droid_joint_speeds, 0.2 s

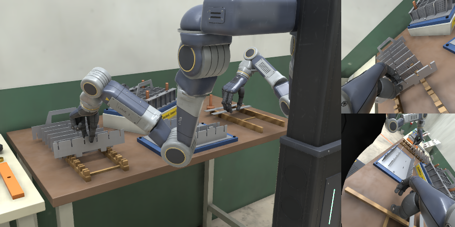R joints 43 41 -30 79 62 -115 -82, 457 -273 76, -1 0 -100, 1 100 0, 32, tips 15 23 125, 23 70 125, 6 70 125, -10 40 67, -22 39 60. L joints 1 25 40 107 8 -98 -39, 453 369 83, 0 0 -100, -100 0 0, 0, tips 15 -41 124, 24 -52 125, 5 -53 125, -10 -40 60, -19 -34 62. Torso joints 611. Base. Camera -590 765 505, 79 -54 -30, -56 -83 0

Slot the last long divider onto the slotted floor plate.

[0.00, 0.00, 0.00, -0.01, 0.00, 0.00, 0.00, 0.66, 0.000, 0.000, 0.000, 0.000, 0.000, 0.000, 0.000, 0.000, 0.000, 0.000, 0.000, 0.000, 0.000, 0.000, 0.000, -0.09, 0.50, -0.09, 0.26, -0.38, -0.62, 0.11, 1.00, 0.000, 0.000, 0.000, 0.000, 0.000, 0.000, 0.000, 0.000, 0.000, 0.000, 0.000, 0.000, 0.000, 0.000, 0.000, 0.001, 0.000, 0.000, 0.00]
